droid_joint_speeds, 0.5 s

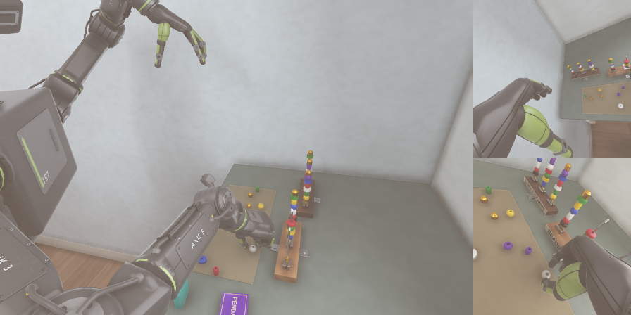R joints 69 47 -82 103 51 -55 58, 536 -144 31, -3 17 -98, 99 16 0, 11, tips 15 28 124, 15 66 125, 6 43 74, -10 40 66, -22 39 60. L joints 137 39 -89 101 -81 96 -118, 425 141 438, 0 0 -100, -100 0 0, 96, tips 15 12 123, 21 -106 124, 4 -106 125, -13 -107 122, -28 -104 102. Torso joints 370. Base. Camera 393 -632 544, 19 86 -47, 97 -24 -4

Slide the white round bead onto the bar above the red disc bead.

[-0.05, -0.01, -0.01, -0.03, -0.05, 0.05, 0.01, 0.98, 0.000, 0.011, 0.000, 0.000, -0.010, 0.000, 0.000, 0.000, 0.000, 0.000, 0.000, 0.000, 0.000, 0.000, 0.000, 0.00, 0.00, 0.00, 0.00, 0.00, 0.00, 0.00, 0.00, 0.000, 0.000, 0.000, 0.000, 0.000, 0.000, 0.000, 0.000, 0.000, 0.000, 0.000, 0.000, 0.000, 0.000, 0.000, 0.000, 0.000, 0.000, 0.000]
